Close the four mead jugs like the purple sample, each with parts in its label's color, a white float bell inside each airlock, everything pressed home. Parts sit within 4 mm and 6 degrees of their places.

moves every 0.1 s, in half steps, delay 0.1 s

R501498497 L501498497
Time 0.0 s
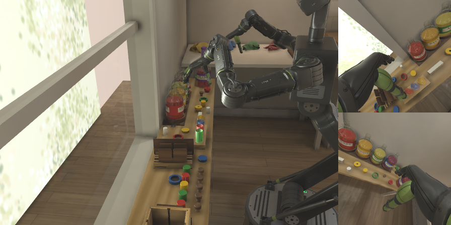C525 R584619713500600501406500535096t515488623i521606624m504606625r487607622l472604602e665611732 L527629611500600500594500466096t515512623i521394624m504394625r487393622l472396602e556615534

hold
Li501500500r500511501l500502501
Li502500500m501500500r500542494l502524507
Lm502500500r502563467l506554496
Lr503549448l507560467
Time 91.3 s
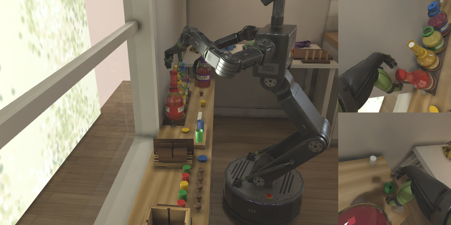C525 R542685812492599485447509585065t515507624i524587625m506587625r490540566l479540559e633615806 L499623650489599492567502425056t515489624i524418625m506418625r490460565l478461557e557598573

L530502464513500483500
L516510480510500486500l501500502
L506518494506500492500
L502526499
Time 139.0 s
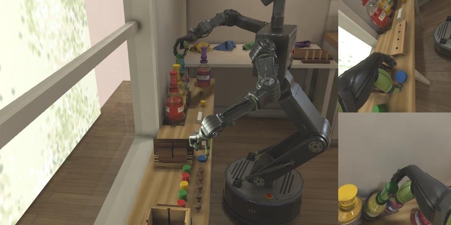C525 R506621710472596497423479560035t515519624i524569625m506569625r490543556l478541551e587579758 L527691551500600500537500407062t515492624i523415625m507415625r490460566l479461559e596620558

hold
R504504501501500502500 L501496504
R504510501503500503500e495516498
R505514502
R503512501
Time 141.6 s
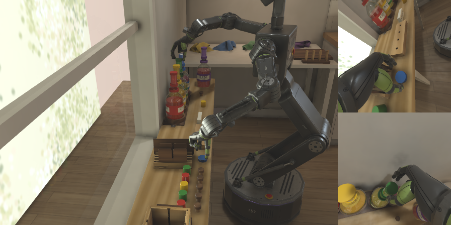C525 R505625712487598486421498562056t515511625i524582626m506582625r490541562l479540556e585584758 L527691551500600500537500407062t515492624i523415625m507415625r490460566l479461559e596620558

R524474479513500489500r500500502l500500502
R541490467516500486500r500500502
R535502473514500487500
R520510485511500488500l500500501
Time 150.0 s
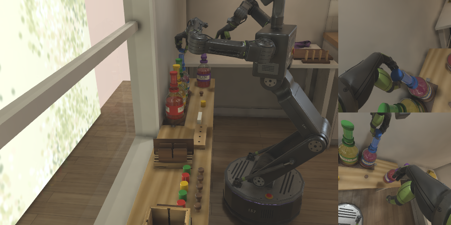C525 R575618741500600499421501562057t515511625i523583625m506583626r490540566l478540559e625569796 L512622740487598515565520427035t515481624i524432626m507431625r490457556l478458551e529589637

hold
hold
hold
hold
L501500496
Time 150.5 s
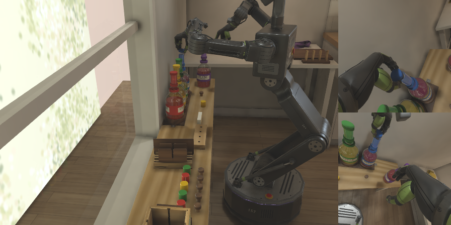C525 R575617741500600499421501562057t515511625i523583625m506583626r490540566l478540559e626568796 L512622740486598515565521427035t515481624i524432626m507431625r490457556l478458551e529589638

R502498495
R502498495
hold
hold
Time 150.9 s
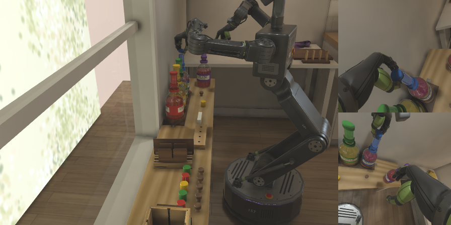C525 R575617740500600499421501562057t515511625i523583625m506583626r490540566l478540559e625568796 L511623740486598515565521427035t515481624i524432626m507431625r490457556l478458551e529590637

L503508501505500502500
L503516503508500504500
L503518501
L500512500
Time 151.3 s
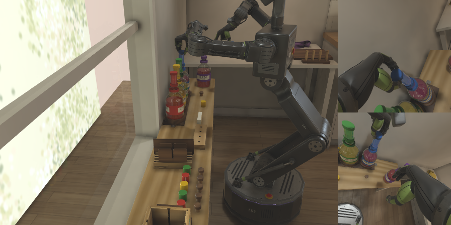C525 R575617740500600499421501562057t515511625i523583625m506583626r490540566l478540559e625568796 L512625740485597519565524428035t515481624i524432626m507431625r490457556l478458551e528592636

L497506503
L493500509499500498500
L493500509490500491500
L496500506481500483500
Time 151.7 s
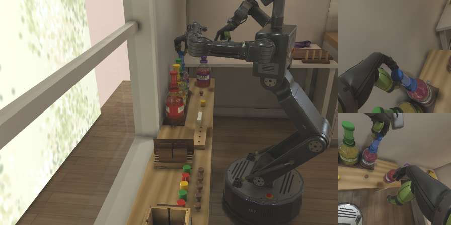C525 R575617740500600499421501562057t515511625i523583625m506583626r490540566l478540559e625568796 L510627742488598516565520427035t515481624i524432626m507431625r490457556l478458551e528592639

L499504503481500481500
L503506501485500486500
L504502499491500493500t503482497
hold
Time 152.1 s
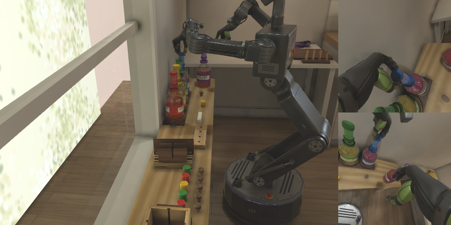C525 R574618741500600499421501562057t515511625i523583625m506583626r490540566l478540559e625568796 L511628742499600504567504426035t515481624i524432626m507431625r490457556l478458551e529590644

hold
hold
hold
L502502499t500491499i499505499m500504499
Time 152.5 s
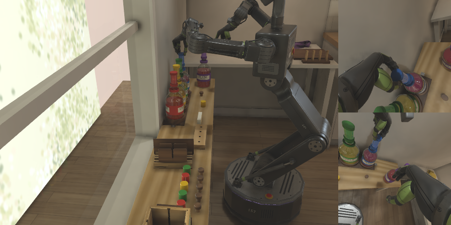C525 R575617740500600499421501562057t515511625i523583625m506583626r490540566l478540559e625568796 L511628742499600504567504426035t516481624i524432626m507431625r490457556l478458551e529590644

L502504499t500501500i500501500m500501500
L501504497t500502500i500498500m500498500
L501504497t500504500i500496500m500496500
Lt500509500i500486500m500487500r500501502l500501501
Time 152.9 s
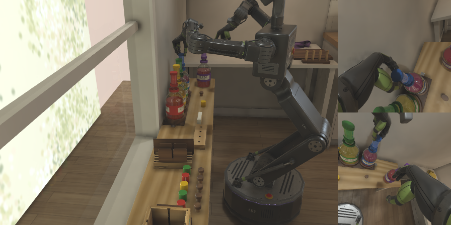C525 R575617741500600499421501562057t515511625i523583625m506583626r490540566l478540559e625568796 L511629742499600504567504426040t515484624i524430626m507429626r490457556l478458551e529591644

L502496499t500507500r500500504l501502505
L502490499t500502500m499493500r500501504l500501503e502490499
L502484499t500498500i500498500l501501505
L501470497r500503504l501501504
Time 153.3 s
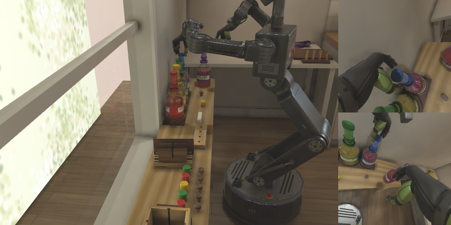C525 R575618740500600499421501562057t515511625i523583625m506583626r490540566l478540559e625568796 L510628742499600504567504426057t515490624i524418626m506418626r490458560l478460555e529589644

L507460495499500498500r500502504
L523472475497500499500l500500502
L537490460496500499500r500500502l500500501
L530502464495500498500r500500502
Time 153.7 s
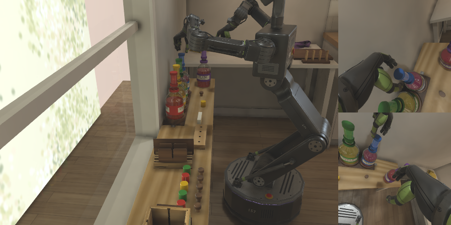C525 R575617741500600499421501562057t515511625i523583625m506583626r490540566l478540559e625568796 L515623737499600502567502426056t515488624i524418626m506418626r490460564l478461559e529587641

L517510481
L506520494497500499500
L502528499
L502540499
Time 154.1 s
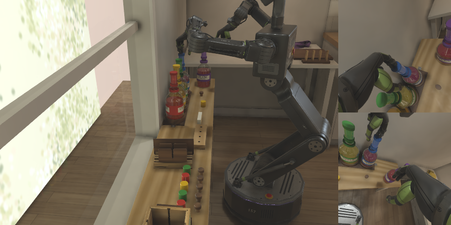C525 R575617740500600499421501562057t515511625i523583625m506583626r490540566l478540559e625568796 L516626735499600501567501426055t515488624i524419626m506419625r490460566l478461559e529588639

L503556497e497520497
L503556497i500499500
L503554497m501498501
hold
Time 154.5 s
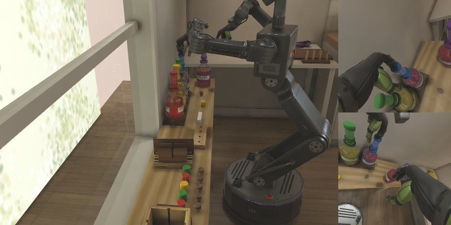C525 R575617740500600499421501562057t515511625i523583625m506583626r490540566l478540559e625569796 L516627735496600505567507426055t515488624i523418625m506419624r490460566l478461559e529589638

L501552497
L501544497i501499501m502498502
L501508497m502498503
L502470493
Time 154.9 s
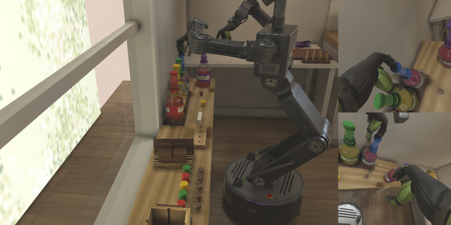C525 R575617740500600499421501562057t515511625i523583625m506583626r490540566l478540559e625569796 L516627734497600504567504426056t515488624i524417625m507418625r490460566l478461559e529589638

L503444465492494494500
L503434429497486497500m499501500
L505448405499482498500i499501500m499501499
L505462399499484498500e512482424
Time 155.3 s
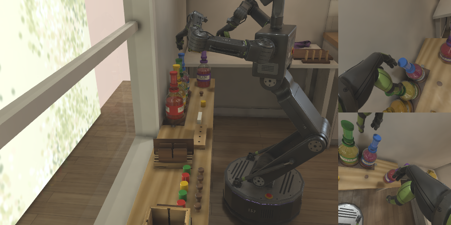C525 R575617741500600498421501562057t515511625i523583625m506583626r490540566l478540559e625568796 L516616722500600500573501432056t515488624i524418626m507418626r490460566l478461559e530584629

L502474397499484498500
L499482399498482501500
L499488401498482501500
L501490400499484498500
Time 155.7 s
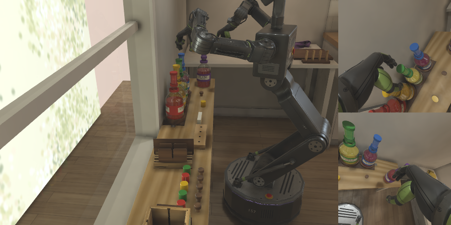C525 R574617740500600499421501562057t515511625i523583625m506583626r490540566l478540559e625568796 L515612699499600500582501442056t515488624i523418626m507418626r490460566l478461559e534583610

L502492397499484498500
L502494397500484500500e539512418
L502498397500482500500e544514421
L500500398497482499500e546520425
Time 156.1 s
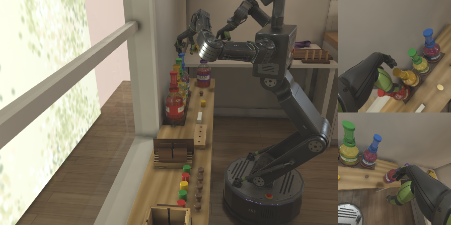C525 R575617740500600499421501562057t515511625i523583625m506583626r490540566l478540559e625568796 L515611680500600501587501451056t515488624i523418626m507418626r490460566l478461559e540585596

L501502400497484499500
L501504400500484500500
L501506400500482500500
L501508400498482501500
